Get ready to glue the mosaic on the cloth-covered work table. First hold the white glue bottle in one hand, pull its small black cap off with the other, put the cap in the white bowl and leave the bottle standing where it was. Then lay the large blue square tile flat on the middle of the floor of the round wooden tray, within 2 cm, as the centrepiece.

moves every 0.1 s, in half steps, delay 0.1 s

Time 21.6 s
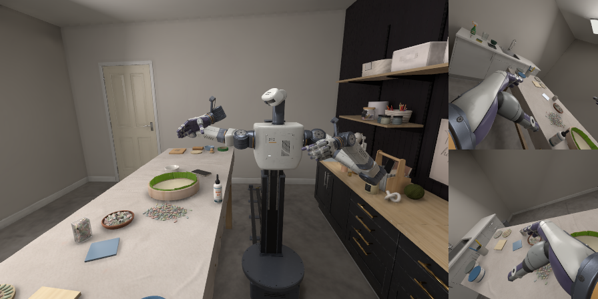C514 R460538505487543411401499514096t515488623i521606624m504606625r487607622l472604602e445549606 L590557480405528509514516598096t515512623i521394624m504394625r487393622l472396602e696604524

hold
R500496500 L500496500
R500482500e500482500 L500482500e500482500
R500464500e500464500 L500464500e500464500
R500450500e498454496 L500450500e499450498
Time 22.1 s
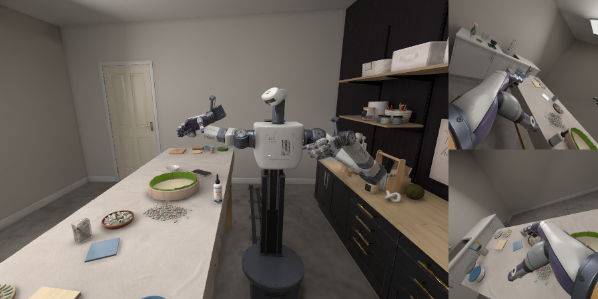C514 R460536505487543411401499514096t515488623i521606624m504606625r487607622l472604602e445548605 L590555479405528509514516598096t515512623i521394624m504394625r487393622l472396602e696603524

R501442502e496454491 L501442502e499448494
R500446500e498454495 L500448500e498450496
R499452498e499452498 L500450500e499452498
R499458498e502452504 L500458500e501456502
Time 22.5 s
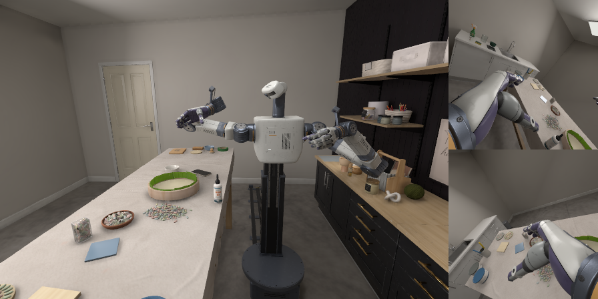C514 R460524505487543411401499514096t515488623i521606624m504606625r487607622l472604602e445536604 L590543480405529509514516598096t515512623i521394624m504394625r487393622l472396602e696590523

R500468500e505454511 L500468500e501462508
hold
hold
hold
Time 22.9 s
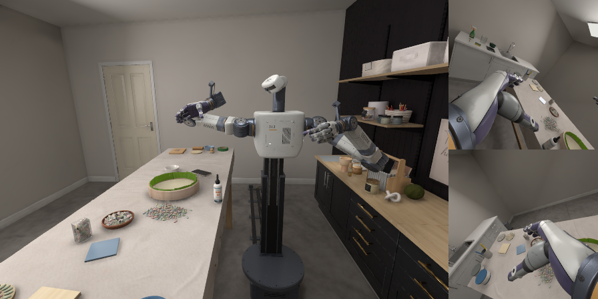C514 R460520505487543411401499514096t515488623i521606624m504606625r487607622l472604602e445530606 L590539480405529509514516598096t515512623i521394624m504394625r487393622l472396602e696585524

hold
hold
hold
B496500494
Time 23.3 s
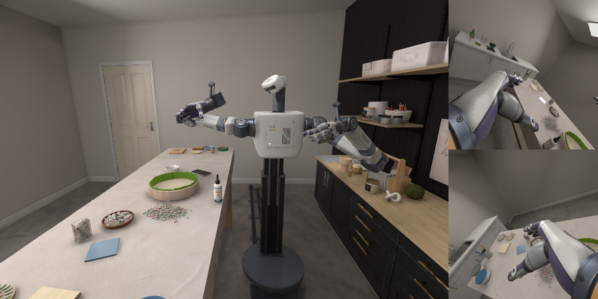C514 R460520505487543411401499514096t515488623i521606624m504606625r487607622l472604602e445531606 L590539479405529509514516598096t515512623i521394624m504394625r487393622l472396602e696586524

B486500480
B473500463
B462500449
B455498439
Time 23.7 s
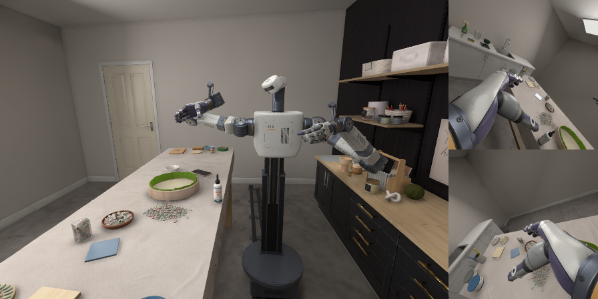C514 R453521526478544413403499524096t515488623i521606624m504606625r487607622l472604602e448531629 L579540488406528518523515596096t515512623i521394624m504394625r487393622l472396602e690586523

B452495434
R501500502 B453493435
B458492441
B466492452
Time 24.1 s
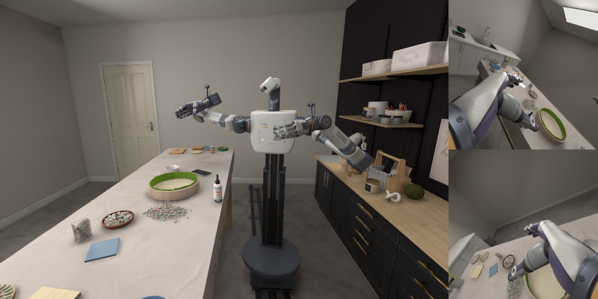C514 R442520575462543418409499542096t515488623i521606624m504606625r487607622l472604602e458530675 L559539513411529536541516590096t515512623i521394624m504394625r487393622l472396602e674586525

B478494467
B490497484
hold
hold
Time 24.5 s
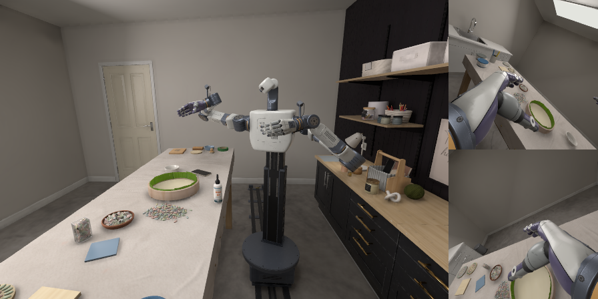C514 R440520591457543421412499547096t515488623i521606624m504606625r487607622l472604602e462530689 L553539521413529541547516587096t515512623i521394624m504394625r487393622l472396602e669586525

hold
hold
hold
hold
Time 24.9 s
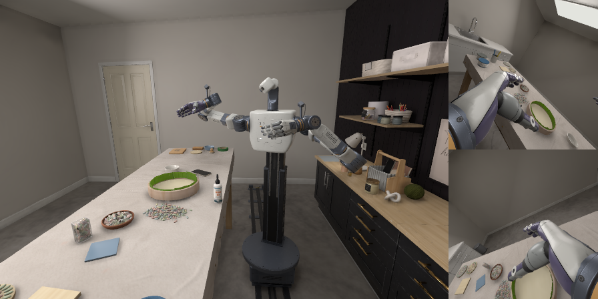C514 R440520589457543421412499547096t515488623i521606624m504606625r487607622l472604602e461531688 L554539520413529541546516587096t515512623i521394624m504394625r487393622l472396602e669586525

hold
hold
hold
Ri501500500r500495501
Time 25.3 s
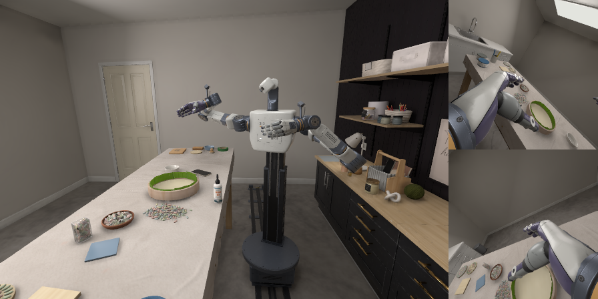C514 R440520589457543421412499547096t515488623i521606624m504606625r487607622l472604602e461531688 L554539520413528541546516587096t515512623i521394624m504394625r487393622l472396602e669586525

Rm501500500r500472499l501485506
Ri502500500m502500500r501440477l505454502
Rr502442452l507437477
Rr505467448l506454454
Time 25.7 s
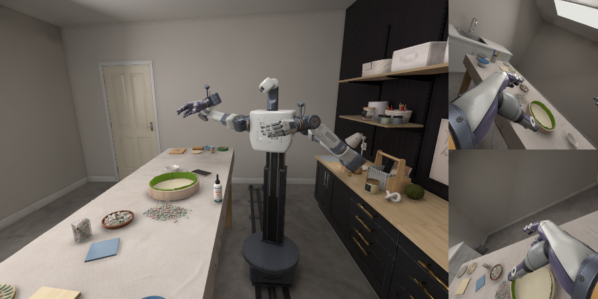C514 R440520589457543421412499547096t515488623i523605624m505606625r485558610l473571608e461531688 L554539520413529541546516587096t515512623i521394624m504394625r487393622l472396602e669586525

Rr502492472l504482458
Rr500500489
Rr500501496l501500496
R501502497500498500500t500509501i500488501m500491500l501501498 L497504499t500491501i500509501m500509500r500510500l500507504
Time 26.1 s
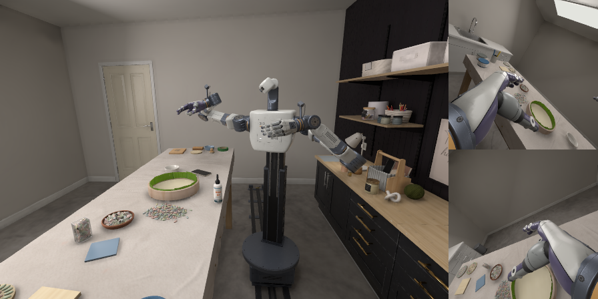C514 R440520589457543421412499547096t515488623i523606624m506606625r490540568l479538562e461531688 L554539520413529541546516587096t515512623i521394624m504394625r487393622l472396602e669586525

R506506489504490500500t500512501i500485501m500488500 L489516496500498496500t500489501i500512501m500512500r500512500l500509505
R513512476507482501500t500513501i501487500m500488500 L480530494499496494500t500487501i500513501m500512500r500512500l501509504
R523522459511474500500t500512500i501489500m500488500l500500499 L469544490500494489500t500494500i500503500m500501500
R529530447513466501500t500513500i500488500m500488500 L464556488499492487500t500485501i500507501m500504500r500506500l500505502
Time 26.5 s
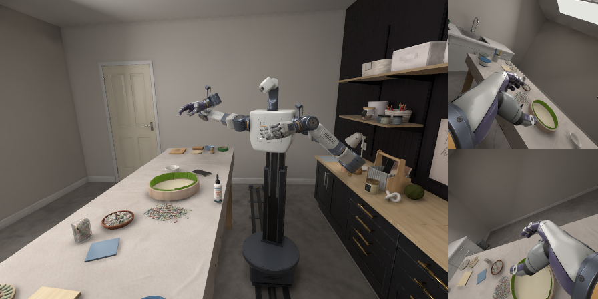C514 R442522586463546419408497540076t515501624i524590625m506594625r490541566l479539560e462531689 L551543519414531539545515588078t515499624i521408626m504406625r488406622l472405607e667586525

R531534442513462501500t500512500i500488500m500488500 L460560485501490487500t500496500i500503500m500505500
R531534442514462502500t500512500i500488500m500488500 L460562485501490487500m500505500r500503500
R534532443513464501500t500510500i500489500m501488500 L458560486501490487500t500497500m500501500
R532534444515464500500t500509500i500495500m501489500 L459560488498492486500t501481498i500508500m500504500
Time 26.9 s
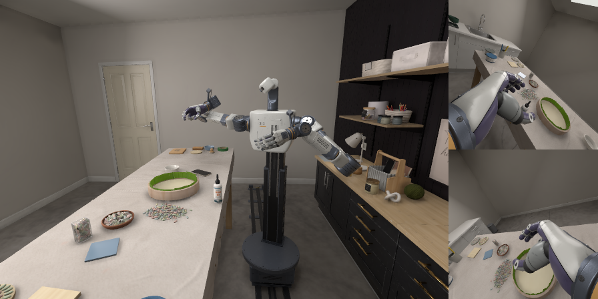C514 R450530573486555417401494512042t515517624i524573625m506576625r490541566l479539560e458533684 L542557516415540534541510591068t515493625i521411626m504410625r488411622l472409609e659592524

R530536445515462500500t500502500i500497500m500495500 L458560486498492486500t500499500i500500499m500501500
R528536446514462502500t500503500m500497500 L458560486500490485500t500507500m500501500
R527536448513464501500t500501500 L461560487501490487500i500496500
R528536450513464501500t501510498i499495499m500494498r500500498l500500499 L461560487499492487500
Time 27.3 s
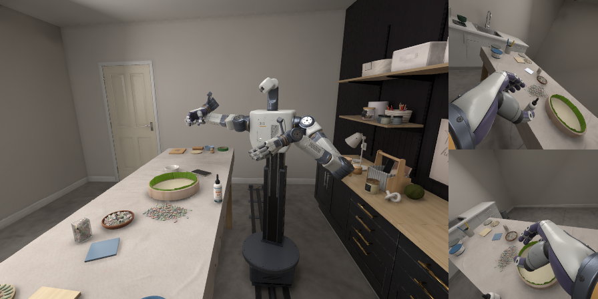C514 R457537562506563423401493486033t515522624i524570625m506570625r490541566l479539560e453537677 L534569513417548528536507593066t515492625i521412625m504411625r488411622l472409609e652596524

R526536451513464501500t500503500i500498500m500498500r500499500l500500499 L461560487499492487500
R527542448513466501500i500501500m500501500l500500501 L459558488500490485500
R531550442512470501500r500500501l500500501 L462554489501488482500
R536562435509476500500 L465550490500488480500
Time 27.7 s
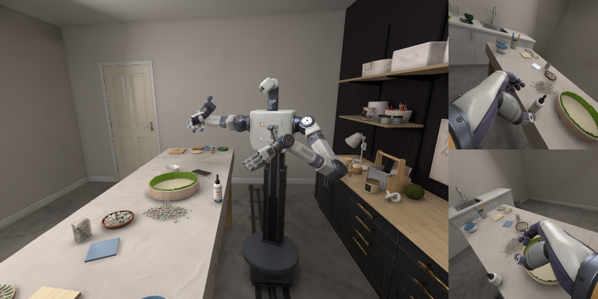C514 R463544554522569431406495465028t515525624i524569625m507568625r490540566l479539560e450541671 L527580511420555524531504595068t515494625i521412626m504411625r488411622l472409609e646599525

R540570429507480501500t500499500 L465546492498488481500
R542578428506484499500 L464548492499488483500
R541580431506486499500 L460552494499492487500e454516510
R540582434506486499500 L456556496499496492500
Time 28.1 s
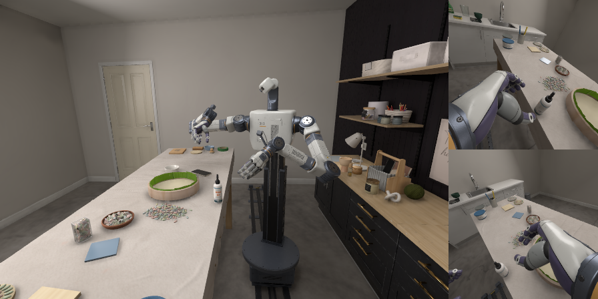C514 R471559540531573438412497453030t515524624i524570625m507569625r490540566l479539560e445554654 L520590509426565518524501597068t515494625i521412626m504411625r488411622l472409609e636600524

R541582435507482501500 L455558498500498496500
R541584435507482501500 L453558499500496496500
R543584435504486500500e511554438 L451558503500496496500
R539580441503490501500 L452550506500496496500e468492493
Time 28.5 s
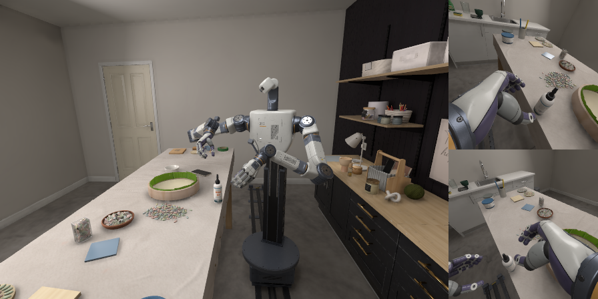C514 R481578526538576447419499442030t515524624i524570625m507569625r490540566l479539560e446569636 L510603508428568516522500598068t515494625i521412626m504411625r488411622l472409609e626604528

R532564455503492501500 L459540507e481462467
R522544470503494501500 L475524503499498498500e493452459
R513520485 L490512502e496470476
R505506496
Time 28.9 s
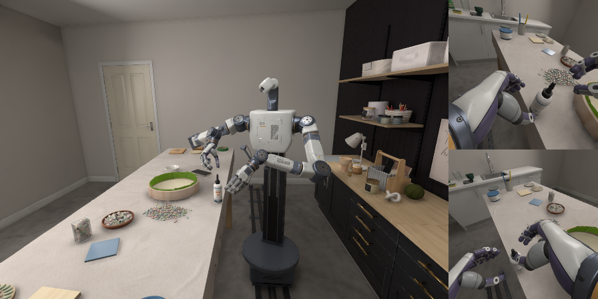C514 R486588519540577450421500438030t515524624i524570625m507569625r490540566l479539560e448575629 L504609509429569515520500598068t515494625i521412626m504411625r488411622l472409609e624598523

L501500502
hold
hold
hold
L482514504e489464476
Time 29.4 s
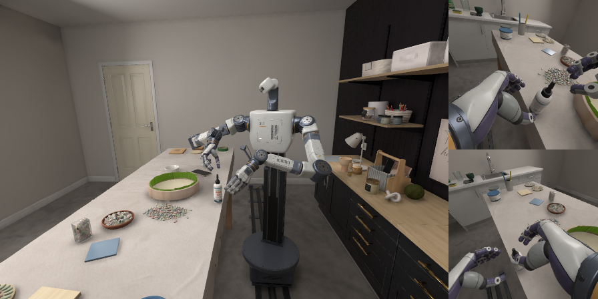C514 R486588519539577450421500438030t515524624i524570625m507569625r490540566l479539560e448575629 L504609509429569515520500598068t515494625i521412626m504411625r488411622l472409609e624598522

L463532510e474424452
L446548511499500498500e450382437
L441556511e424360444
L452548506e422370463
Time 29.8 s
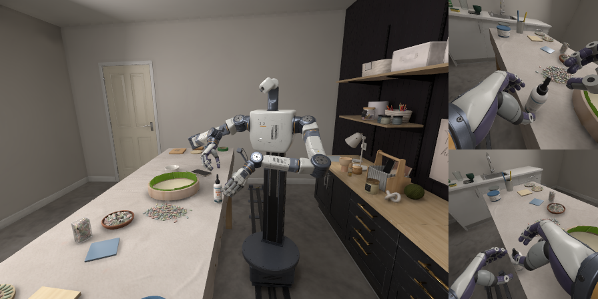C514 R486588519539577450421500438030t515524624i524570625m507569625r490540566l479539560e448575629 L496616511429569515521500598068t515494625i521412626m504411625r488411622l472409609e615578512

L469534503e436408485
L486518502e461450496
Le482478499
L502502499
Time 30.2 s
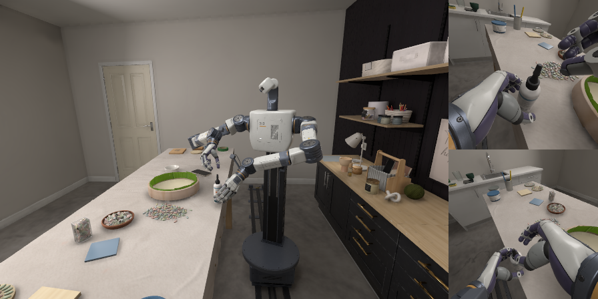C514 R485588519539577450421500438030t515524624i524570625m507569625r490540566l479539560e448575629 L490622512430570515520500598068t515494625i521412626m504411625r488411622l472409609e606565510

hold
hold
hold
Lt500496500i500504500m500505500r500505500l500505501
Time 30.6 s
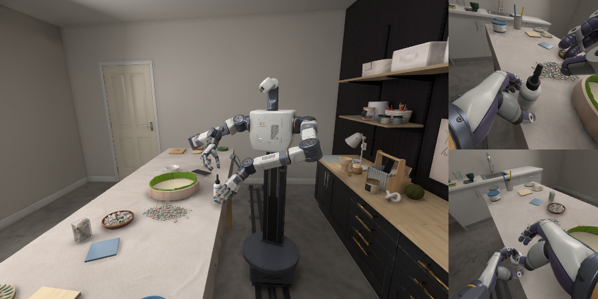C514 R486588519539577450421500438030t515524624i524570625m507569625r490540566l479539560e448575629 L491622512430570515520500598068t515494625i521412626m504411625r488411622l472409609e606565510

Ll500506500
Lm500505500r500505500l500505500
Lt500497500i500504500m500505500r500505500l500504500
Lt500497500i500504500m500505500r500505500l500505500
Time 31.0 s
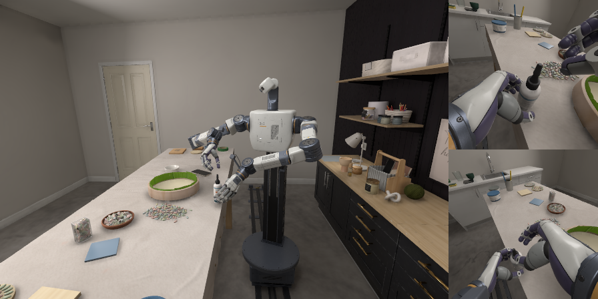C514 R486588519539577450421500438030t515524624i524570625m507569625r490540566l479539560e448575629 L491622512430570515520500598058t515490625i521416626m504418625r488417622l472416609e606565510

Lt500497500i500504500m500505500r500505500l500505500
Lt500496500i500504500m500505500r500505500l500504500
Li500505500m500505500r500505500l500505500
Lt500496500i500505500m500505500r500505500l500505500
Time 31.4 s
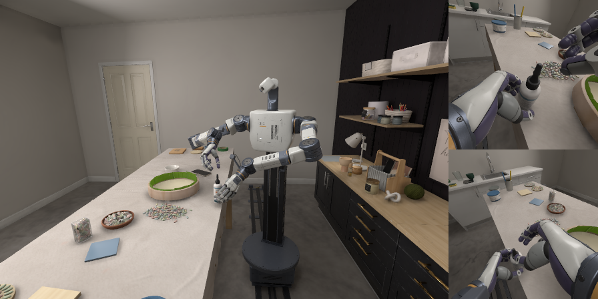C514 R486588519539577450421500438030t515524624i524570625m507569625r490540566l479539560e448575629 L491622512430570515520500598048t515486625i521422626m504424625r488424622l472422609e606565510

Lt500495500i500506500m500505500r500505500l500505500
Li500506500m500505500r500505500l500505500
Lt500495500i500506500m500505500r500505500l500505500
Lt500500499i500506500m500501500r500505500l500505500
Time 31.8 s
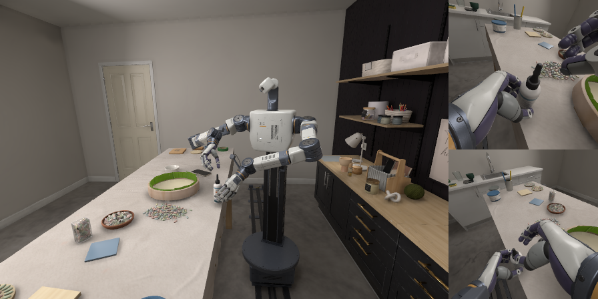C514 R486588519539577450421500438030t515524624i524570625m507569625r490540566l479539560e448575629 L491622512430570515520500598040t515483625i521428626m504429626r488430622l472429609e606565510

Lt500494499i500503499m500501499r500505500
Lt500487498i500505499m500503499r500503500
Lt501480497i500507498m500504499
Li500509498m500505499
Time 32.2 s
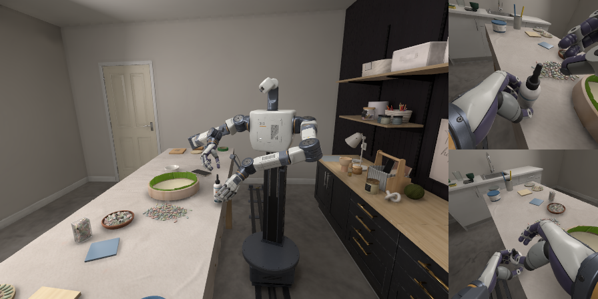C514 R486587519539577450421500438030t515524624i524570625m507569625r490540566l479539560e448575629 L491622512430570515520500598037t515481625i521429626m504429626r488434622l472432609e606565510

Lt502481496i499511497m500507498r500502500l500502500
Lm500508498
hold
hold
R503516492
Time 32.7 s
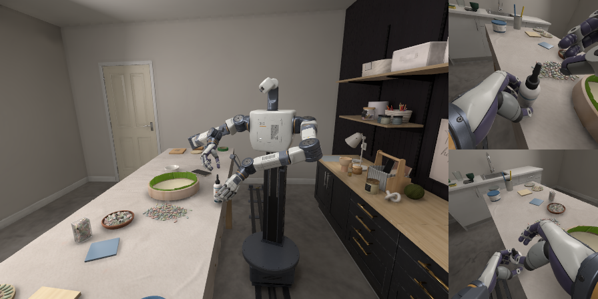C514 R486588519539577450421500438030t515524624i524570625m507569625r490540566l479539560e448575629 L491622512430570515520500598037t515481625i521429625m504429626r488436622l472434609e606565510

R506530484
R512542477499498498500
R513544475
R514536478
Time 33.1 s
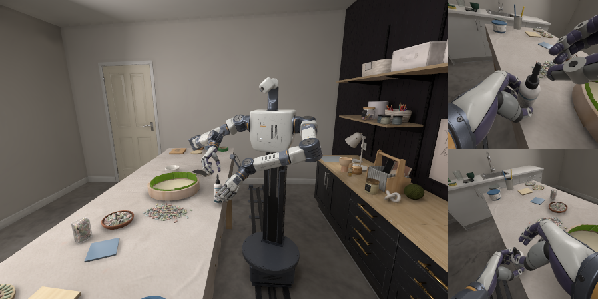C514 R487593516540576450422500438030t515524624i524570625m507569625r490540566l479539560e450579627 L491622512430570515520500598037t516481625i520429625m504429626r488436622l472434609e606565510

R511524486
R506512493
hold
hold
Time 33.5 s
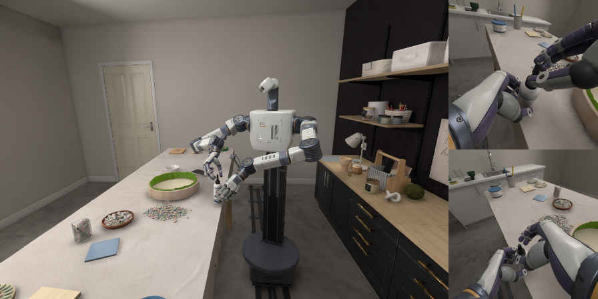C514 R489598513540576450422500438030t515524624i524570625m507569625r490540566l479539560e451582625 L491622512430570515520500598037t516481625i520429625m504429626r488436622l472434609e606565510

hold
Rt500505500i500495500m500495500
hold
Rt500505500i500495500m500495500 Lt500482496i500511498
Rt500505500i500495500m500495500
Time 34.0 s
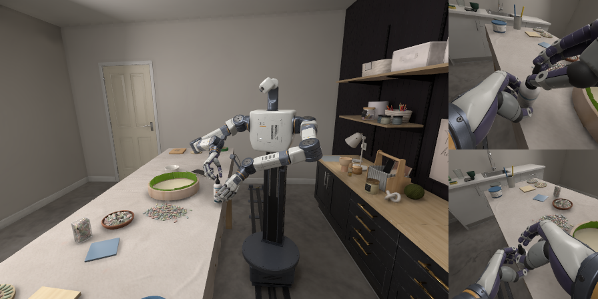C514 R489598513540576450422500438023t515527624i524566625m507566625r490540566l479539560e451582625 L491622512430570515520500598037t516481625i520429625m504429626r488436622l472434609e606565510

Ri500495500m500495500
Rt500504500i500495500m500495500
Rt500504500i500495500m500495500
Rt500505500i500495500m500495500
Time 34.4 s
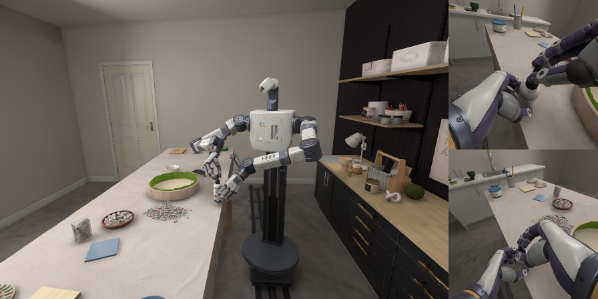C514 R489598513540576450422500438011t515533624i524560625m507559625r490540566l479539560e451582625 L491622512430570515520500598037t515481624i521429626m504429626r488436622l472434609e606565510

Rt500505500i500495500m500495500
Rt499500500i500494500m500499500
Rt500504498i499498499m500498499l500500499
Rt500509497i499497498m499497498r500500498l500500498
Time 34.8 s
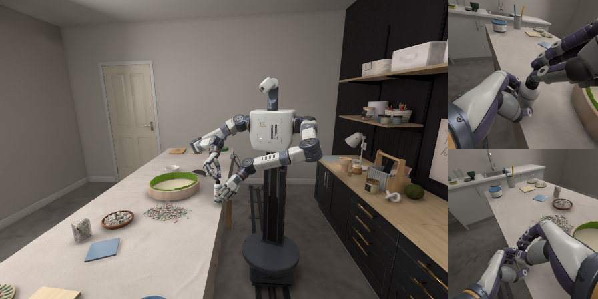C514 R489598513540576450422500438007t515534625i524555626m507556626r490540566l479539560e451582625 L491622512430570515520500598037t515481624i521429626m504429626r488436622l472434609e606565510

Rt501514495i499496497m499495497r500500497l501500497
Ri499495498r500500497
Rt501512496r500500497l501501497
Rt501511497m500494498r500500497
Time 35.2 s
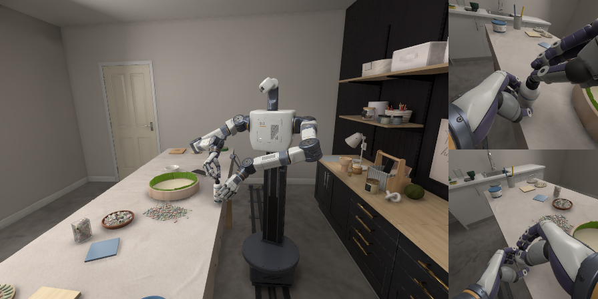C514 R489598513540576450422500438004t515537624i524556625m506556625r490540563l479539557e451582625 L491622512430570515520500598037t515481624i521429626m504429626r488436622l472434609e606565510

Rr500500497l500500498
Rr500500497l500500498
hold
R500498500r500501497l500501498
R500494500
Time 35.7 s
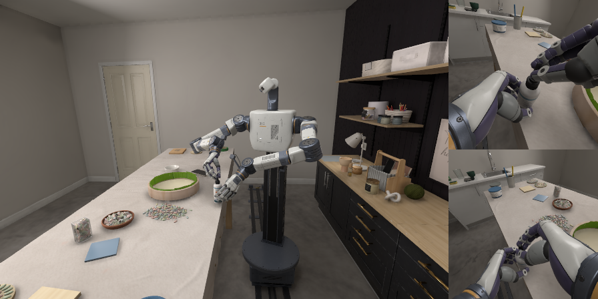C514 R489598513540576450422500438004t515536624i524556625m506556625r490540559l479540553e451582625 L491622512430570515520500598037t515481624i521429626m504429626r488436622l472434609e606565510

R500488500
R500480500r499501499l500501498
R500476500
R500472500
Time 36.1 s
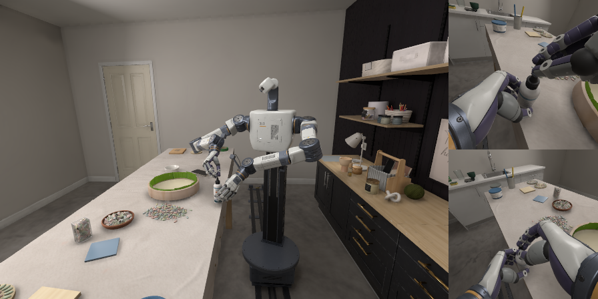C514 R489595513540576449422500438004t515537624i524556625m506556625r490541557l478541551e451581624 L491622512430570515520500598037t515481624i521429626m504429626r488436622l472434609e606565510

R500466500i499494498r500501499
R502472499
hold
hold
